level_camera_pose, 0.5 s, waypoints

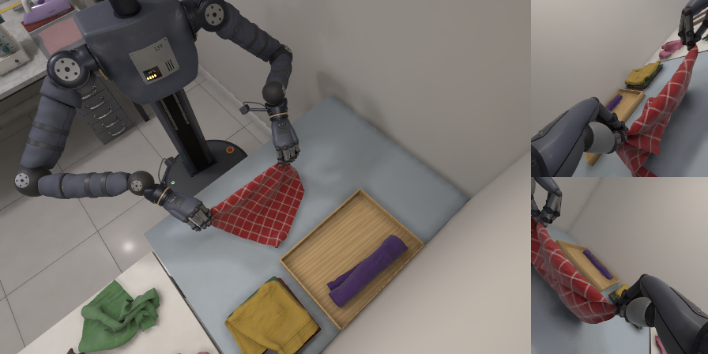R -247 891 346, 44 87 -21, 79 -49 -38, 0, tips 13 51 123, 23 53 126, 1 52 127, -13 47 122, -27 49 109. L -13 881 534, 7 94 -33, -19 34 92, 0, tips 15 -44 124, 23 -53 127, 4 -50 126, -13 -46 122, -28 -49 109. Base. Camera 1835, -7 88 48, 100 8 0
R438723337544587479579451462000t500500500i500500500m500500500r500500500l500500500 L497720384507594467481534592000t500500500i500500500m500500500r500500500l500500500 B500500500

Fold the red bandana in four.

R430730350539590482582457462000t507532481i496475488m504486492 L487729397505597474483526595000t505465480i496524488m502512494r500499500
